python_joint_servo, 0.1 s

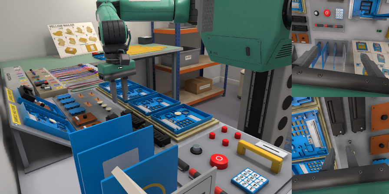R joints 94 31 -102 107 -90 79 -21, 537 -90 50, -1 0 -100, 99 11 0, 27. L joints 116 61 -94 101 -74 105 -138, 545 366 292, 0 0 -100, 0 100 0, 110. Torso joints 560. Camera 755 533 307, -42 -83 -37, -88 47 -5
right.servo_j([1.636, 0.538, -1.782, 1.862, -1.566, 1.381, -0.366])
right.gripper.move(0.027)
left.servo_j([2.018, 1.058, -1.648, 1.762, -1.293, 1.833, -2.408])
left.gripper.move(0.110)
torso.move(0.560)

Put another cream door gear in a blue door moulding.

right.servo_j([1.631, 0.570, -1.796, 1.805, -1.567, 1.370, -0.455])
left.servo_j([2.015, 1.060, -1.650, 1.766, -1.295, 1.828, -2.408])
torso.move(0.563)
